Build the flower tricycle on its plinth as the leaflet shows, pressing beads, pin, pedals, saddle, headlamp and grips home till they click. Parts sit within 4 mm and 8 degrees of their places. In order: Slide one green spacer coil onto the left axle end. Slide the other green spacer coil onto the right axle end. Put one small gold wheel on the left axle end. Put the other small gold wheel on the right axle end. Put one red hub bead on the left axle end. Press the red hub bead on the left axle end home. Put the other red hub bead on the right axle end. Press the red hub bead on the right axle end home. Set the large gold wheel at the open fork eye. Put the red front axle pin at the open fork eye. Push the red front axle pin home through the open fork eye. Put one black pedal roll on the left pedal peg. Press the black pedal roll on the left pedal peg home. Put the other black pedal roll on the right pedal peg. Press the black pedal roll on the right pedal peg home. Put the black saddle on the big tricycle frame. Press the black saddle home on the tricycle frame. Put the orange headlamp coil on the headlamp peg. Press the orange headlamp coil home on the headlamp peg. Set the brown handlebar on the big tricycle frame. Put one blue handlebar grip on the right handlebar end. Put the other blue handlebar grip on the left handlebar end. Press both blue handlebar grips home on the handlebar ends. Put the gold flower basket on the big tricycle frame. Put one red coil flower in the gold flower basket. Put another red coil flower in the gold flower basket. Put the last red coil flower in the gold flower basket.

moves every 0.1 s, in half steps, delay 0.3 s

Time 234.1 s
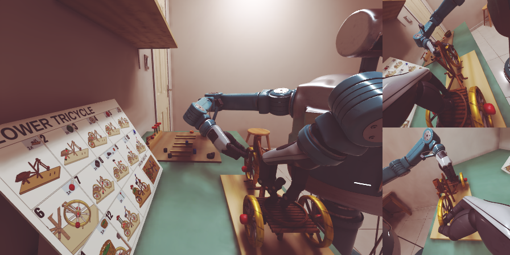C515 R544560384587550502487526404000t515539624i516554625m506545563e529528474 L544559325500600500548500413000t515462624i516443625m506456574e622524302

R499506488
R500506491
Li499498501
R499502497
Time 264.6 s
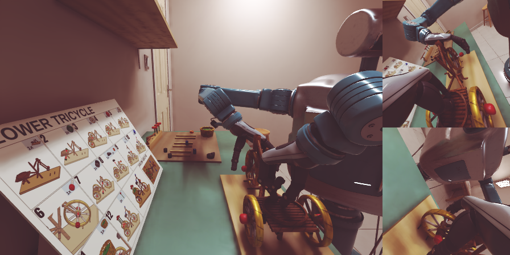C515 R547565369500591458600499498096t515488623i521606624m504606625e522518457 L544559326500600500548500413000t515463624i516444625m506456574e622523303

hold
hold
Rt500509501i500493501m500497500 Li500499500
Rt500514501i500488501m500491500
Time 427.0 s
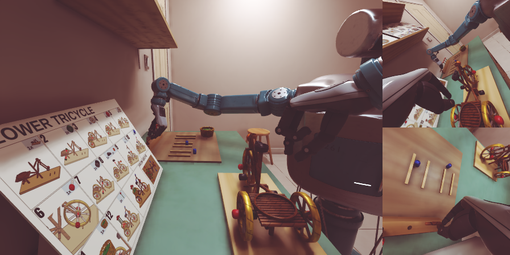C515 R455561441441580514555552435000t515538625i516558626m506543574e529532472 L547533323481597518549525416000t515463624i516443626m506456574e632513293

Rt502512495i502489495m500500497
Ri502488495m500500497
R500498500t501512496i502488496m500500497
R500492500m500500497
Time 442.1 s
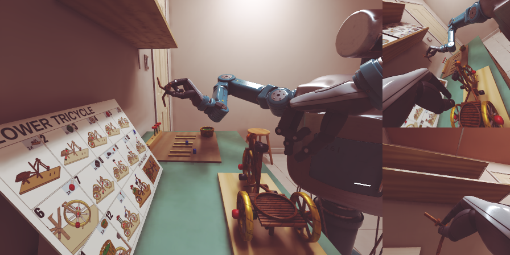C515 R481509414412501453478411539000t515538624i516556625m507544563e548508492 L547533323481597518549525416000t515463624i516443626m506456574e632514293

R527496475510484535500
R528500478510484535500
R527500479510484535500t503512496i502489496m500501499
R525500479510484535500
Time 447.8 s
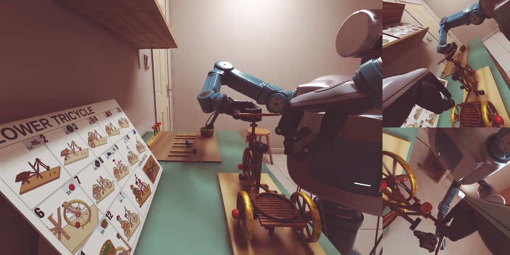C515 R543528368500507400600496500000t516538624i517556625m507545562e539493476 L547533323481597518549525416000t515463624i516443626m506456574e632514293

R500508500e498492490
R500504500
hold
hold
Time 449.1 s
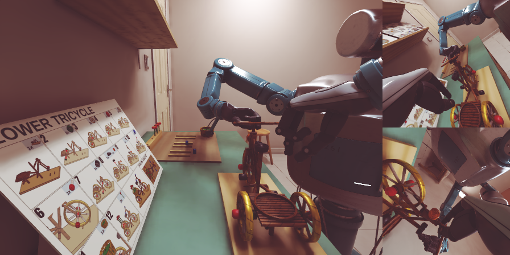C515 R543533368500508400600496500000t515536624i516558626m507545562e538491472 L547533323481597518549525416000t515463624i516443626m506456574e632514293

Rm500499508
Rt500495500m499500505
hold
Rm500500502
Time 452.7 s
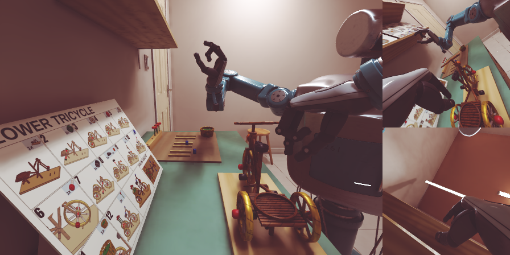C515 R507478403426446459562422490016t515525624i515569625m506543574e549503491 L547533323481597518549525416000t515463624i516443626m506456574e632514293

R456498528483520470500
R459504532484520468500
R460510535484518468500
R462514535485518469500
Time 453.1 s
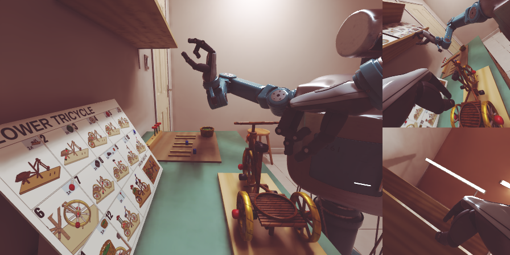C515 R496477409412459477544410494016t515525624i515569625m506543574e547506491 L547533323481597518549525416000t515463624i516443626m506456574e632514293

R462516535486518467500
R462516535485518467500
R464518536485516467500
R467524538486514467500e505494502
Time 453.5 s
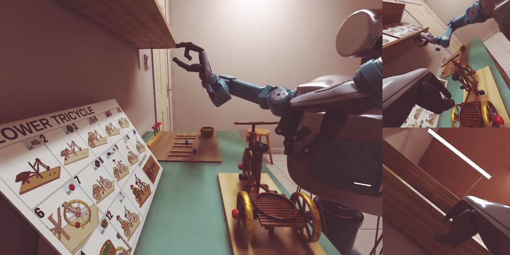C515 R488480417402479493521402500016t515525624i515569625m506543574e547507492 L547533323481597518549525416000t515463624i516443626m506456574e632514293

R475530539487512466500e515486507
R481536542488510464500
R483540543488508464500
R486540544486508463500
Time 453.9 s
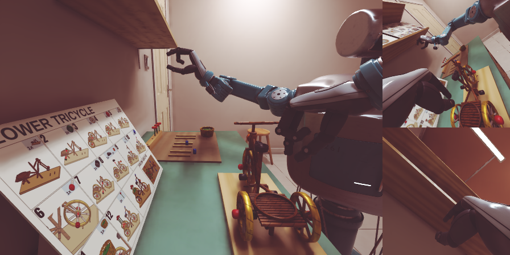C515 R481485425400500503500400508016t515525624i515569625m506543574e547508492 L547533323481597518549525416000t515463624i516443626m506456574e632514293

R487542543486508463500
R487544543486506463500
R489544543488504464500
R494546541488502464500
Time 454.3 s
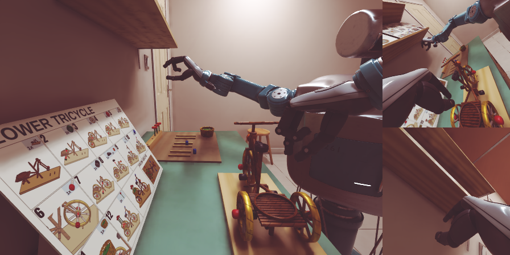C515 R478494434404527508475405518016t515525624i515569625m506543574e553504495 L547533323481597518549525416000t515463624i516443626m506456574e632514293

R500550539488498464500
R506552536486496463500
R508552535486492463500
R509554533486490463500
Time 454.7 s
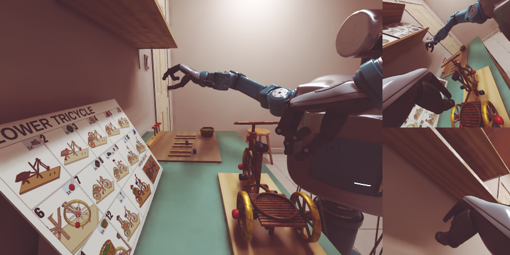C515 R477507443416555505449419528016t515525624i515569625m506543574e563502500 L547533323481597518549525416000t515463624i516443626m506456574e632514293

R509556533486490463500
R510556531488490464500
R513556526487488466500
R518556519488484468500
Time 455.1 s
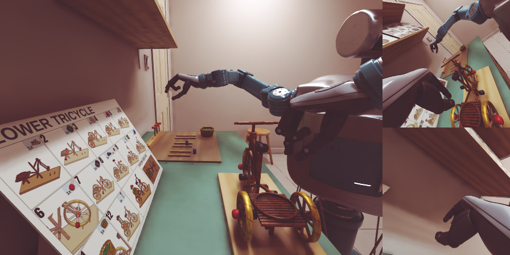C515 R479518449431573495430436531016t515525624i515569625m506543574e572501503 L547533323481597518549525416000t515463624i516443626m506456574e632514293

R521554512487480470500
R522554506486476472500
R522554501486476472500
R523554497486476472500
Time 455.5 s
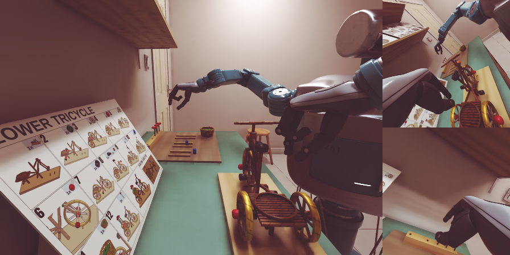C515 R483530454452586482414458528016t515525624i515569625m506543574e581499505 L547533323481597518549525416000t515463624i516443626m506456574e632514293

R525554494486474474500
R525554489484472477500
R525554483485470480500
R530556474484468482500
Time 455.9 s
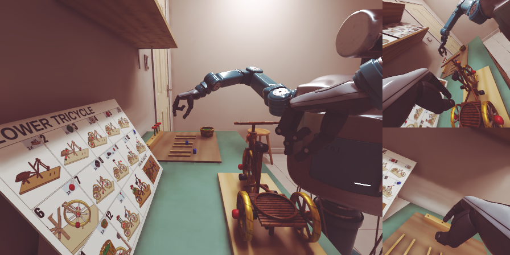C515 R488542453475591467403478515016t515525624i515569625m506543574e586497505 L547533323481597518549525416000t515463624i516443626m506456574e632514293

R530556468483468484500
R529556465484468486500
R526556468485470489500
R523554473489474491500
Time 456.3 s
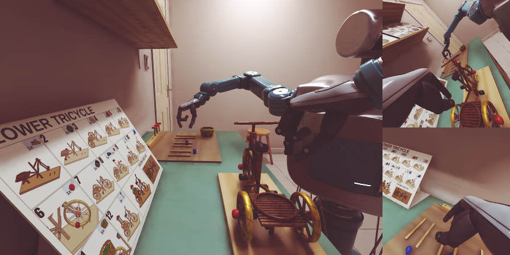C515 R496555447499587451401494492016t515525624i515569625m506543574e584506507 L547533323481597518549525416000t515463624i516443626m506456574e632514293

R515546481493482492500e484530501
R509534489495490496500e489514499
R504522495
hold
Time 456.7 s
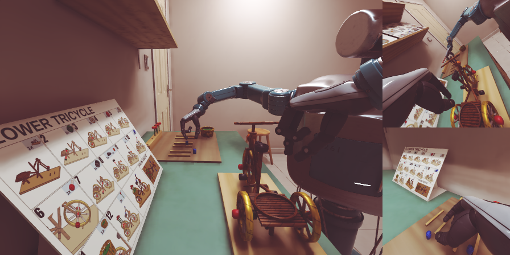C515 R501565442513583445403499475016t515525624i515569625m506543574e581516509 L547533323481597518549525416000t515463624i516443626m506456574e632514293

hold
hold
hold
hold
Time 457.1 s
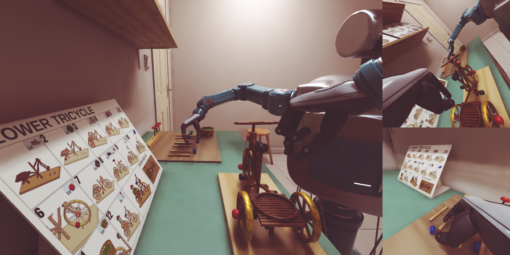C515 R502568440515582445404500473016t515525624i515569625m506543574e580518509 L547533323481597518549525416000t515463624i516443626m506456574e632514293

R502504495
R504508486
R507514475
R510520469
R507522475
R506524483
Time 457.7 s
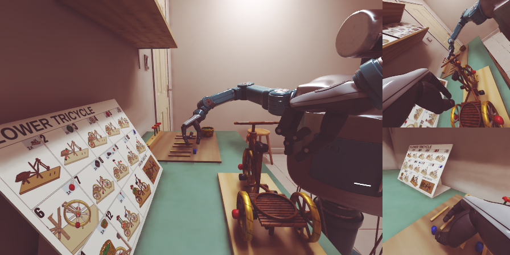C515 R502570438515582445404500473016t515525624i515569625m506543574e579517508 L547533323481597518549525416000t515463624i516443626m506456574e632514293

R503518493
R501512498
R500506500
hold
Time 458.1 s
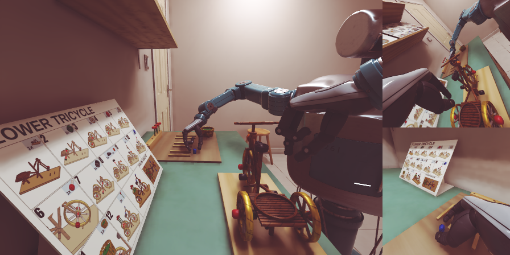C515 R504575434515582445404500473016t515525624i515569625m506543574e576516507 L547533323481597518549525416000t515463624i516443626m506456574e632514293

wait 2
Rt500504500i500495500
hold
Ri500495500
Rt499503500i500495500
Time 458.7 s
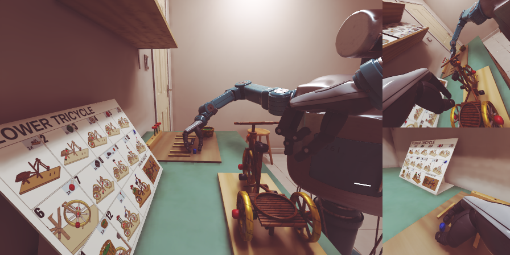C515 R504575434515582445404500473016t515525624i515569625m506543574e576516507 L547533323481597518549525416000t515463624i516443626m506456574e632514293

Rt499503500i500495500
Rt500503500i501495500
Rt500503500i500494500
Rt500503500i500495500
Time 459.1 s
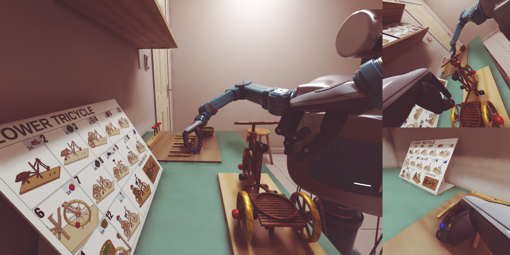C515 R504575434515582445404500473009t515529624i515562626m506543574e576516507 L547533323481597518549525416000t515463624i516443626m506456574e632514293

Rt501500500i500498499
Rt501505499i501494498m500500499
Rt501510497i502490496m500500497
Rt501513496i502488496
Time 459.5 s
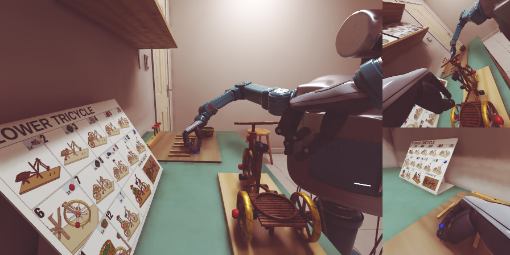C515 R504575434515582445404500473005t515531624i516558626m506544574e576516507 L547533323481597518549525416000t515463624i516443626m506456574e632514293

R500496500m500500497
R500490500t501513496i502488496m500500497
R501480498m500500497
R502468496499498497500m500500497
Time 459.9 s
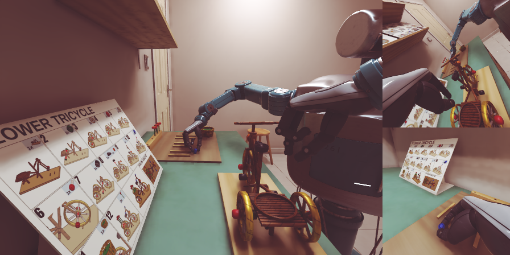C515 R504575434515582445404500473003t515532624i516557625m506544572e576516507 L547533323481597518549525416000t515463624i516443626m506456574e632514293

R505460489497492497500
R510458478495486496500m500500497
R516460465494478493500
R521462455492470490500
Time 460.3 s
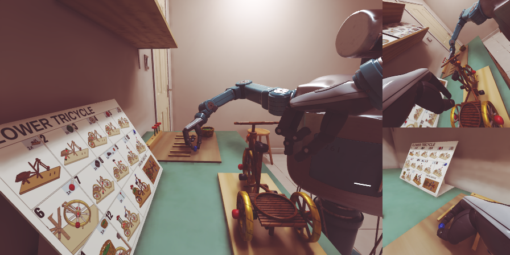C515 R504571433516582444404500472003t515533624i516557625m506544568e577515508 L547533323481597518549525416000t515463624i516443626m506456574e632514293

R524466447491464487500m500500497
R526470444491462487500
R526468444492462490500
R528466444493462492500
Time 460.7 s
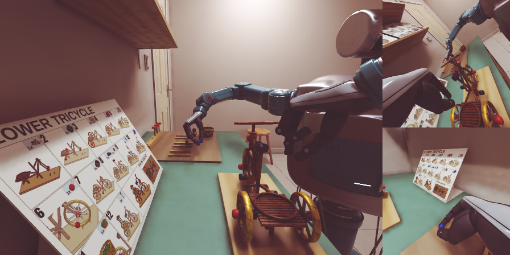C515 R507563427529578445409503458003t515533624i516557626m507544566e573518507 L547533323481597518549525416000t515463624i516443626m506456574e632514293

R528466444494462495500
R528466444495462496500
R527462446496460498500
R527460446498460499500
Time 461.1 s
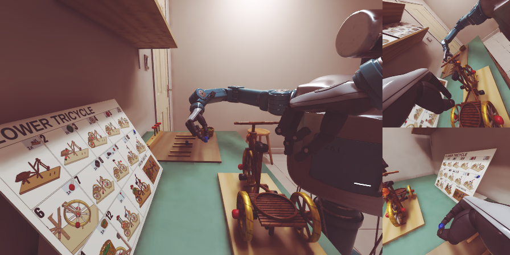C515 R514555415549572451425507434003t515533624i516557626m507544563e562521503 L547533323481597517549525416000t515463624i516443626m506456574e632514293

R528458449501462503500
R528454449501462507500
R530452450502462510500
R530450450503462512500
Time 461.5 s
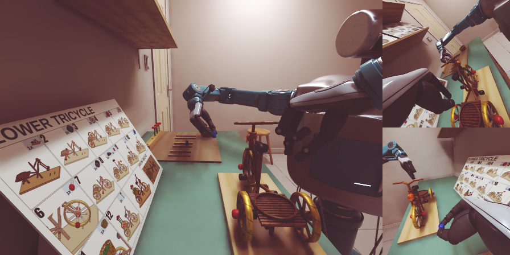C515 R521546403563570468450506414003t515533624i516557626m507544563e546523493 L547533323481597517549525416000t515463624i516443626m506456574e632514293

R531450452504466515500
R532450453505468518500
R536452455508468521500e455482431
R536454455509470524500
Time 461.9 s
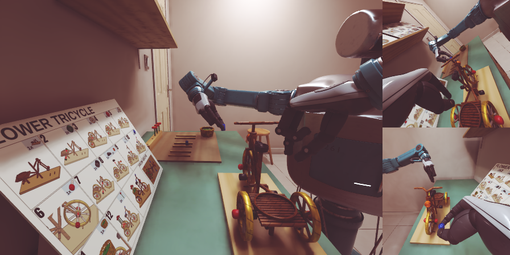C515 R526538394564575485472505404003t515533624i516557626m507544563e536523484 L547533323481597517549525416000t515463624i516443626m506456574e632514293

R539458458510474527500
R540462461509476528500
R543466463510480531500
R545470464512482532500
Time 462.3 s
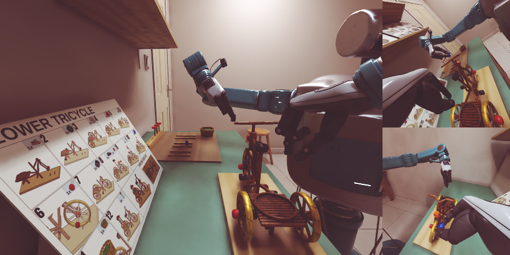C515 R534527384551586505496509400003t515533624i516557626m507544563e525518464 L547533323481597518549525416000t515463624i516443626m506456574e632514293

R546476466513484534500
R545480468513484534500e499450434 Le500502500
R544486472512486536500
R544490472512488536500
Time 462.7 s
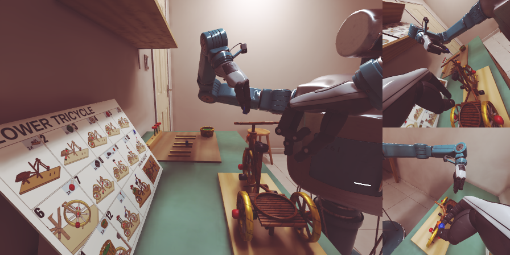C515 R542520377529594519508518402003t515533624i516557626m507544563e521510449 L547533323481597518549525416000t515463624i516443626m506456574e632514293

R545496474512490536500
R544498476512490536500
R541500477510490535500
R539502478510490535500t503512496m500501499e529446452
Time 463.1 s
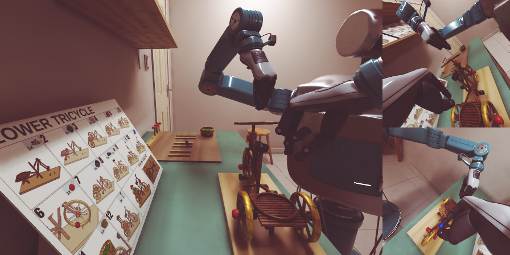C515 R549518372504596528511528405003t515533624i516557626m507544563e522502439 L547533323481597517549525416000t515463624i516443626m506456574e632514293

R535506481509488537500e536440459
R534508483509488537500e539444458
R532510482508488536500e543444463
R532514484508490536500e546448462
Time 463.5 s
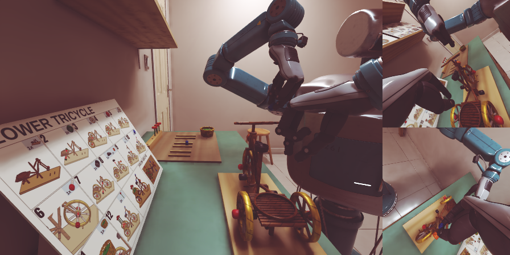C515 R558518367473589536508540409003t515533624i516557626m507545563e528488424 L547534323481597518549525416000t515463624i516443626m506456574e632514293

R528516486505490537500
R527520488505488537500
R523524488503488537500
R518526489504488535500
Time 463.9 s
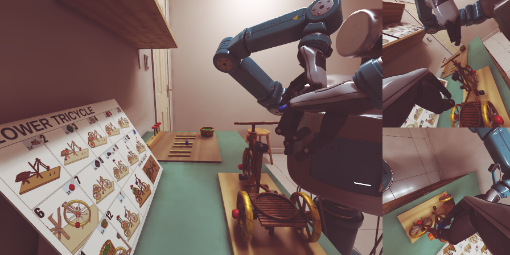C515 R563519364450578538504546411003t516533624i516557626m507545562e536480417 L547533323481597518549525416000t515463624i516443626m506456574e632514293

R510528492502490529500
R499528493500492524500
R486524496501494516500
R483520499501496507500
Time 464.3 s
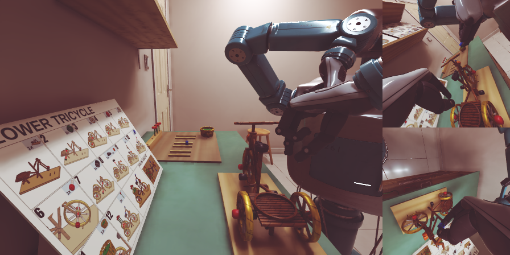C515 R567523361428560535499550413003t516533624i516557626m507545562e544475408 L547533323481597518549525416000t515463624i516443626m506456574e632514293

R487514500
hold
R498500499500500500500
hold
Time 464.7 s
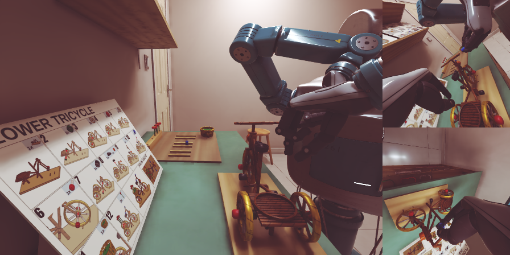C515 R565528360420550532496550413003t516533624i516557626m507545562e545475404 L547533323481597518549525416000t515463624i516443626m506456574e632514293

hold
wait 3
R497500501501498503500
R496500500500496504500
R494498499499496506500
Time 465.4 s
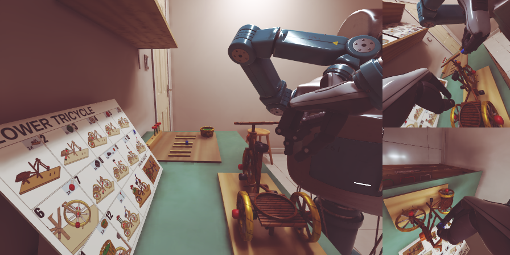C515 R564529360420550532496550413003t516533624i516557626m507545562e545475404 L547533323481597518549525416000t515463624i516443626m506456574e632514293

R493498501499496506500t501512497i502487495
R491498500500498504500
R491500500
R491500500
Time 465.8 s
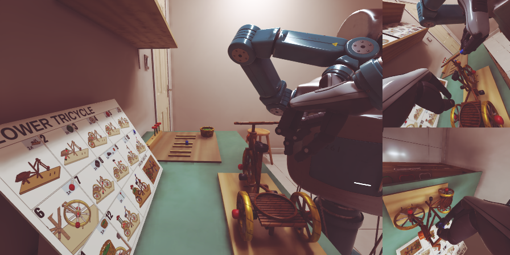C515 R563528360417547530497550413003t516533624i516557626m507545562e545475404 L547533323481597518549525416000t515463624i516443626m506456574e632514293

hold
hold
R498500499
hold
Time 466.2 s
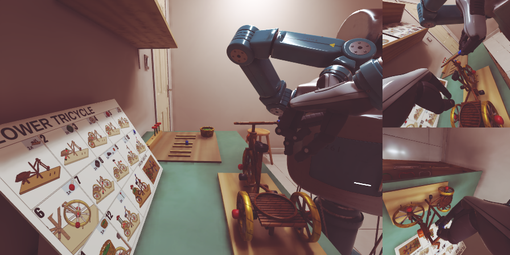C515 R561528360417546530496550413003t516532624i516556625m507545562e544476405 L547533323481597518549525416000t515463624i516443626m506456574e632514293

R500500500
hold
R498500499
R491500500
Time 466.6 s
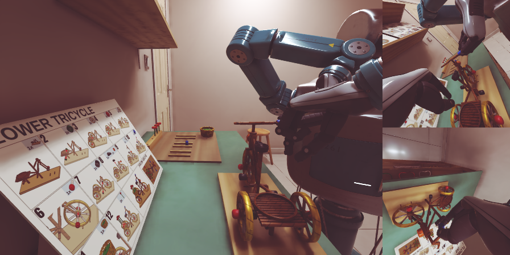C515 R561528360417546530496550413003t516532624i516556625m507545562e544476406 L547533323481597518549525416000t515463624i516443626m506456574e632514293

R488500501
R491500500
R491502500
R493502501
hold
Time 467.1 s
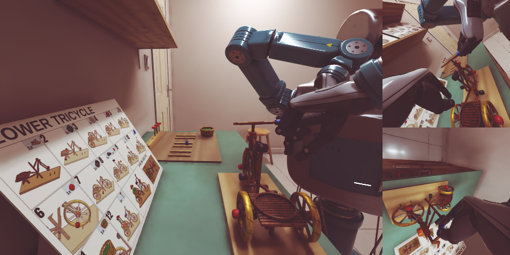C515 R560528360417546530497550413003t516532624i516556625m507545562e543476406 L547533323481597518549525416000t515463624i516443626m506456574e632514293

hold
Rt501506498i501494498
Rt500499500i500499500
Ri500501500
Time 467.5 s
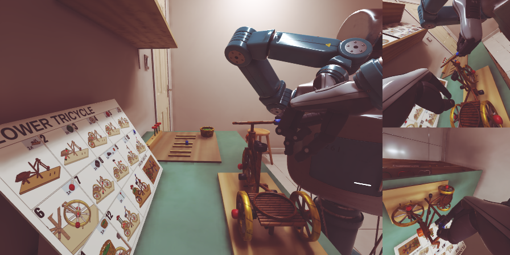C515 R559528360417546530496550413003t516532624i516556625m507545562e543476407 L547533323481597518549525416000t515463624i516443626m506456574e632514293

Rt500499500i500502500
Rt500499500i500502500
Rt500498500i499503500
Rt500492500i499510500m500499504
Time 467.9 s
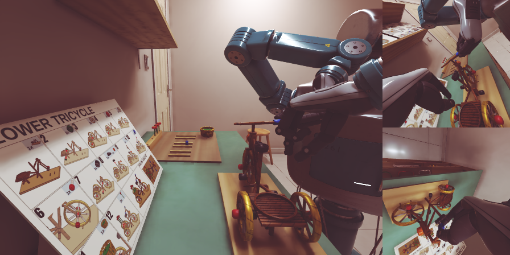C515 R559528360417546530496550413006t515530624i516558626m507545562e543476407 L547534323481597518549525416000t515463624i516443626m506456574e632514293

Rt500494500
Rt500497500m500499508
Rm500500505
hold
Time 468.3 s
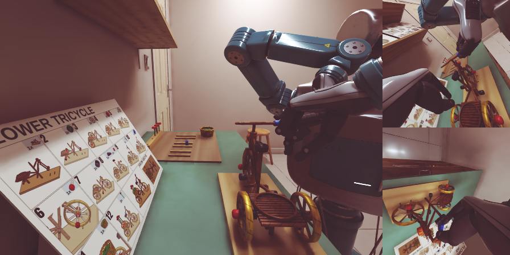C515 R559528360417546530496550413015t515525624i515566626m507544565e543476407 L547533323481597518549525416000t515463624i516443626m506456574e632514293

Rm500500502
R503498499m500500502
R508496497
R512490492m500500502
R517478488m499500502e520484494
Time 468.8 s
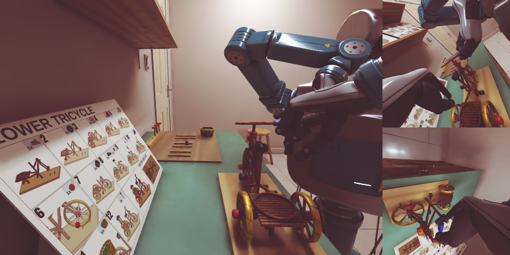C515 R559528360417546530496550413017t515525624i515569626m507544571e543476407 L547533323481597518549525416000t515463624i516443626m506456574e632514293

R512466483
R505454480498500499500m500500502
R491452485496502494500m500500501
R475454497492504490500
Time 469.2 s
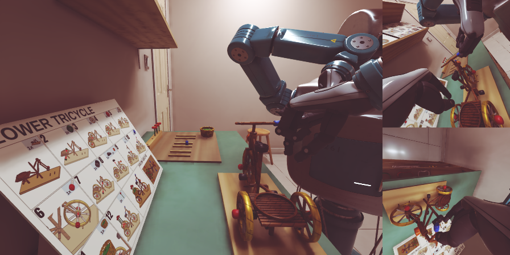C515 R561525358416546530496550413017t515525624i515569626m506543573e545475406 L547534323481597518549525416000t515463624i516443626m506456574e632514293

R461464513486506483500
R454474528480508477500
R451484535479512473500
R449492540479514473500
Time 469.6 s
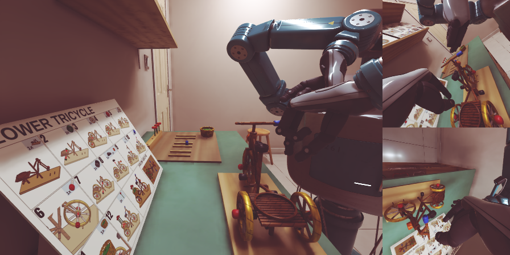C515 R557515357421554529498545411016t515525624i515569626m506543574e543474412 L547533323481597518549525416000t515463624i516443626m506456574e632514293

R448500542481518474500e460534583
R447504544484522473500
R448508547486524474500
R448512547487526476500
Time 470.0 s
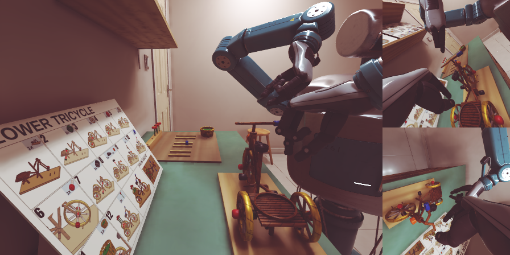C515 R547513365437573527496531405016t515525624i515569626m506543574e533481429 L547533323481597518549525416000t515463624i516443626m506456574e632514293

R447516548488530477500
R448520551490532478500
R447524553493532481500
R448526556494534484500
